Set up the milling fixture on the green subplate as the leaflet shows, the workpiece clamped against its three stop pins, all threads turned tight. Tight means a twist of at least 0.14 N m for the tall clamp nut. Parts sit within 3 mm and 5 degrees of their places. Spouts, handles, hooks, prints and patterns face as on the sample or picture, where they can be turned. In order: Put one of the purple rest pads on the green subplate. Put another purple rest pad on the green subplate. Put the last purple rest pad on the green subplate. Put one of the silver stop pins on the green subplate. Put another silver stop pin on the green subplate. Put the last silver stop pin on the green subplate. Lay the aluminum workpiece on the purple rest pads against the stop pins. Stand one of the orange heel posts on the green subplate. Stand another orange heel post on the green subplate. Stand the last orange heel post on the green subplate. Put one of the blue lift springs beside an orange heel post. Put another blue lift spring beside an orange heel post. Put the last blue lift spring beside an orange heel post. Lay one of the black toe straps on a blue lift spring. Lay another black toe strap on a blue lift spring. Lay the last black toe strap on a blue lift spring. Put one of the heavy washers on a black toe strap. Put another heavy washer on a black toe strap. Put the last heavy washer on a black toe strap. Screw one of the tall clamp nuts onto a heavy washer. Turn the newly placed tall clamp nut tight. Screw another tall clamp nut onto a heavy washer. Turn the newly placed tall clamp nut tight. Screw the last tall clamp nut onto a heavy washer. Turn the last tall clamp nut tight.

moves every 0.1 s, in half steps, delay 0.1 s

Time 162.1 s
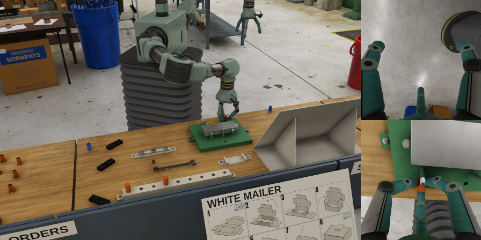C531 R547679560500600500402500518024t500480646i517510646m482510646e495602516 L599632734500600500465500406142t500582647i571459647m429459647e540560771

hold
hold
Rt500499500
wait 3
R497490500
R497476500
R497456500
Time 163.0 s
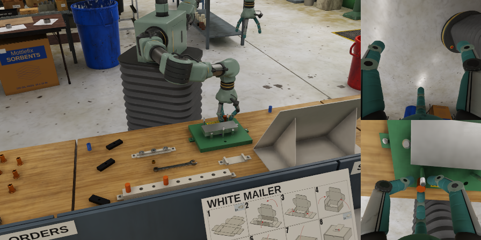C531 R547678560500600500402500518030t500477647i520512647m480511646e495601516 L599632734500600500465500406142t500582647i571459647m429459647e540560771

R497436500
R494430495
R487434484
R478452468
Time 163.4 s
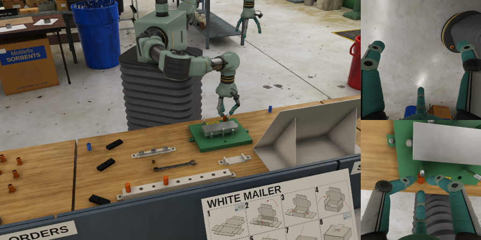C531 R547670560500600500402500518030t500477647i520512647m480511646e494597516 L599632734500600500465500406142t500582647i571459647m429459647e540560771

R468472452
R456490434500502500500
R445498414
R435500397500504500500
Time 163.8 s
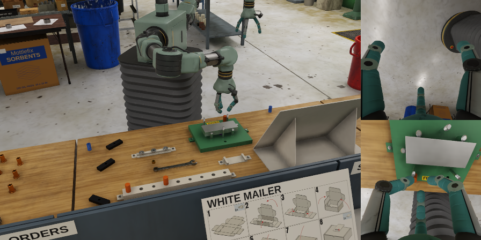C531 R543664553500600500402500518030t500477647i520512647m480511646e486594514 L599632735500600500465500406142t500582647i571459647m429459647e540560771

R429500389
R425500384500504500500
R424500383
R424500383
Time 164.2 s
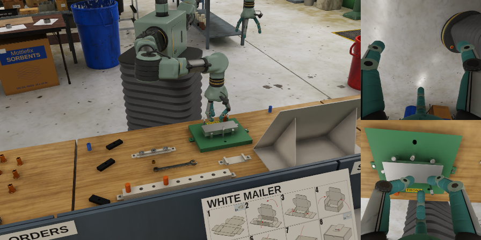C531 R532664536500600500402500520030t500477647i520512647m480511646e467596510 L599632734500600500465500406142t500582647i571459647m429459647e540560771

R425502384500502500500
R425500384500504500500
R425500384
R425500384
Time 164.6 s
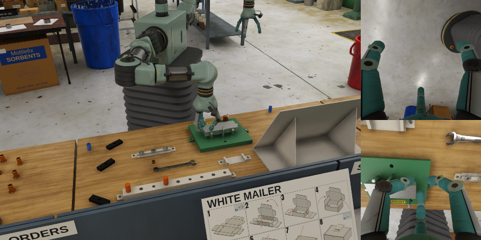C531 R521665518500600501402500521030t500477647i520512647m480511646e449600510 L599632734500600500465500406142t500582647i571459647m429459647e540560771

R425500384497502500500
R425500384497502500500
R424500386497504500500
R423500384
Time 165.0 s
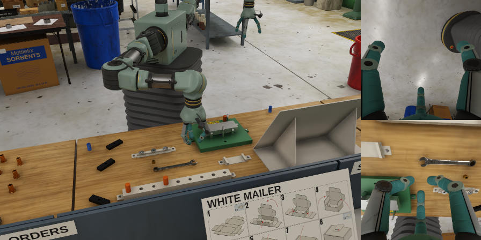C531 R509665498500600500403500523030t500477647i520512647m480511646e439604512 L599632734500600500465500406142t500582647i571459647m429459647e540560771

R424500386500504500500
R427500385
R430500391
R438500403497502500500
